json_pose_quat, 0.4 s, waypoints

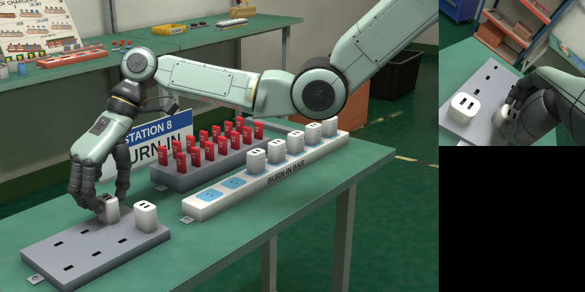R 708 254 70, 0 0 -100, 34 94 0, 36, tips 20 29 149, 31 84 150, 8 84 150, -13 48 79. Camera 119 976 540, 40 -84 -38, -91 -42 -3
{"arm": {"position": [0.708, 0.254, 0.070], "rotation": [0.000, -0.175, -0.985, 0.000], "gripper": 0.036, "thumb": [0.020, 0.029, 0.149], "index": [0.031, 0.084, 0.150], "middle": [0.008, 0.084, 0.150], "ring": [-0.013, 0.048, 0.079]}}

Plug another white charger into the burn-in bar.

{"arm": {"gripper": 0.023, "thumb": [0.020, 0.035, 0.148], "index": [0.031, 0.076, 0.150], "middle": [0.008, 0.076, 0.150], "ring": [-0.013, 0.048, 0.080]}}
